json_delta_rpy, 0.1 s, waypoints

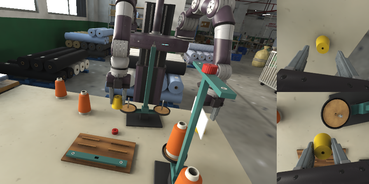R 545 -112 135, 0 0 -100, -15 99 0, 42. L 480 295 85, 0 0 -100, -24 97 0, 68. Base. Camera 1124 21 460, -91 -7 -42, -13 99 10

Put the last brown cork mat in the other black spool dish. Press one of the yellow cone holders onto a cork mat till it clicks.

{"right": {"position": {"x": 0.0, "y": 0.0, "z": 0.1}, "rotation": {"roll": 0.3, "pitch": -0.1, "yaw": 0.0}, "grip": 0.34}, "left": {"position": {"x": 0.3, "y": -0.7, "z": -0.1}, "rotation": {"roll": 0.1, "pitch": 0.2, "yaw": -0.7}}, "base": {"forward": -0.6, "left": 0.6, "turn_left": 0.0}}
